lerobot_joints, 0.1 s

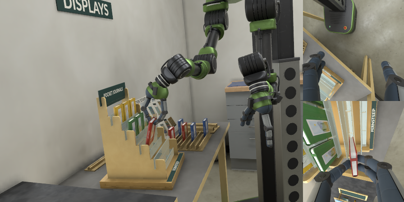R joints -51 47 52 -51 -79 -99, 608 265 257, 28 4 -96, -87 44 -23, 9, tips 0 -12 145, 12 14 146, -12 14 147. L joints 49 -6 129 -16 -103 -145, 281 463 206, 0 -26 -97, 0 97 -26, 126, tips 0 75 145, 12 -74 147, -12 -74 147. Torso joints 662. Base. Camera 793 1304 504, -18 -97 -16, -97 20 -11
{"right_j1.pos": -51.4, "right_j2.pos": 47.4, "right_j3.pos": 51.9, "right_j4.pos": -50.5, "right_j5.pos": -79.0, "right_j6.pos": -98.5, "right_grip.pos": 7, "right_thumb_x.pos": 0.0, "right_thumb_y.pos": -12.4, "right_thumb_z.pos": 145.2, "right_index_x.pos": 11.5, "right_index_y.pos": 14.1, "right_index_z.pos": 146.2, "right_middle_x.pos": -11.5, "right_middle_y.pos": 13.9, "right_middle_z.pos": 146.6, "left_j1.pos": 49.2, "left_j2.pos": -6.4, "left_j3.pos": 129.2, "left_j4.pos": -16.4, "left_j5.pos": -102.9, "left_j6.pos": -145.3, "left_grip.pos": 100, "left_thumb_x.pos": 0.0, "left_thumb_y.pos": 75.2, "left_thumb_z.pos": 145.4, "left_index_x.pos": 11.5, "left_index_y.pos": -74.1, "left_index_z.pos": 146.5, "left_middle_x.pos": -11.5, "left_middle_y.pos": -74.1, "left_middle_z.pos": 146.5, "t1.pos": 661.9, "forward.pos": 0.0, "left.pos": 0.0, "turn_left.pos": 0.0}

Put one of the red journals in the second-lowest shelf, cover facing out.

{"right_j1.pos": -50.2, "right_j2.pos": 47.7, "right_j3.pos": 48.5, "right_j4.pos": -50.5, "right_j5.pos": -75.8, "right_j6.pos": -97.2, "right_grip.pos": 0, "right_thumb_x.pos": 0.0, "right_thumb_y.pos": -2.0, "right_thumb_z.pos": 141.0, "right_index_x.pos": 11.5, "right_index_y.pos": 6.3, "right_index_z.pos": 143.4, "right_middle_x.pos": -11.5, "right_middle_y.pos": 5.1, "right_middle_z.pos": 143.6, "left_j1.pos": 49.1, "left_j2.pos": -6.4, "left_j3.pos": 129.2, "left_j4.pos": -16.4, "left_j5.pos": -103.0, "left_j6.pos": -145.3, "left_grip.pos": 100, "left_thumb_x.pos": 0.0, "left_thumb_y.pos": 75.2, "left_thumb_z.pos": 145.4, "left_index_x.pos": 11.5, "left_index_y.pos": -74.1, "left_index_z.pos": 146.5, "left_middle_x.pos": -11.5, "left_middle_y.pos": -74.1, "left_middle_z.pos": 146.5, "t1.pos": 661.9, "forward.pos": 0.1, "left.pos": 0.1, "turn_left.pos": 0.0}
